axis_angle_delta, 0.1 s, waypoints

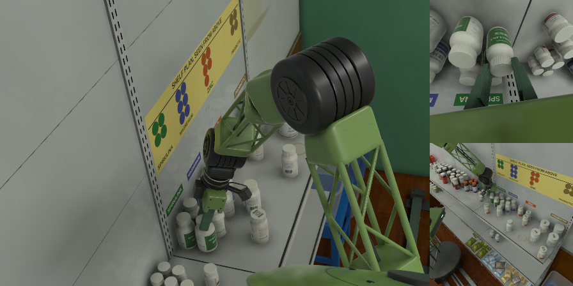R 704 193 95, 10 33 -94, -96 28 0, 36. Base. Camera -299 449 1145, 75 -24 -61, -38 -92 -11

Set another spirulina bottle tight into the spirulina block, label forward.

position: 0.3 0.0 -1.1; rotation: -0.02 -0.71 -0.71 0.1; gripper: 2.8
base: 0.0 0.0 0.0
